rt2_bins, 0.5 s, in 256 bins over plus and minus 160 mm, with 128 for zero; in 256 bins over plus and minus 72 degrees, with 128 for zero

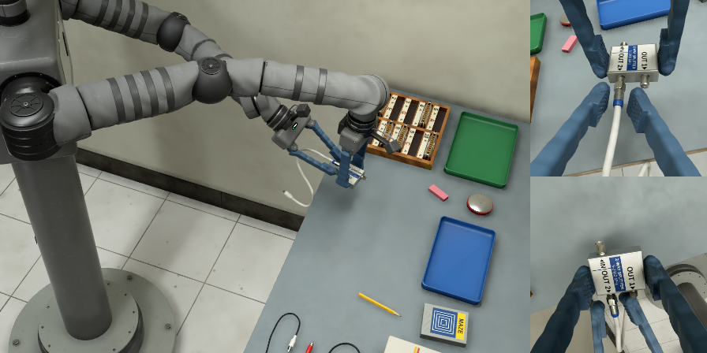R 718 -220 926, -3 3 -100, -72 -70 0, 54. L 695 -176 911, 69 -50 -52, -70 -65 -30, 21. Camera 243 -1366 2241, 15 66 -74, 98 -21 2

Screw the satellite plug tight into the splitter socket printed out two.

0 128 128 128 128 128 128 165 127 126 130 48 195 105 213
